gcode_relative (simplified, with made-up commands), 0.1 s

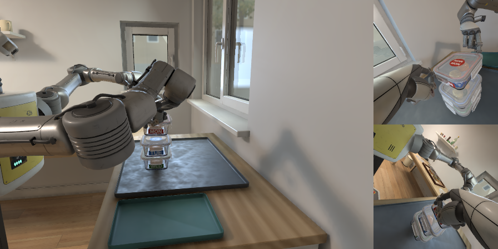R 547 91 194, 1 31 -95, -61 75 24, 0, tips 27 85 102, 30 108 134, 5 44 70, -11 40 63. L 515 343 194, -1 -31 -95, -91 40 -12, 0, tips 27 -85 102, 31 -115 132, 6 -43 70, -11 -40 63. Base. Camera 578 -747 402, 9 97 -22, 100 -9 0

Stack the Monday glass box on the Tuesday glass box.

T1 G91 G1 X2.5 Y2.2 Z-0.4 A0.0 B0.2 C0.2 S0.0
T1 M100 (index) 0.0 1.4 -0.5
T2 G91 G1 X-2.1 Y2.1 Z0.2 A0.0 B0.0 C1.0 S0.0
T2 M100 (index) 0.6 -1.5 -0.2
